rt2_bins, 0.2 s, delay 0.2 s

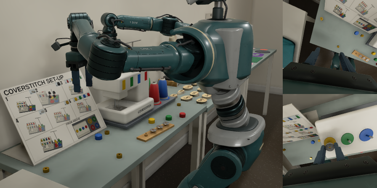R 529 -21 281, 1 1 -100, 0 -100 -1, 29. L 356 357 304, -1 -1 -100, 16 -99 1, 64. Base. Camera -363 1148 599, 50 -81 -30, -85 -53 0

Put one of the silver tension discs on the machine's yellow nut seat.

0 128 128 126 128 128 128 207 128 128 128 128 128 128 107 128 128 128
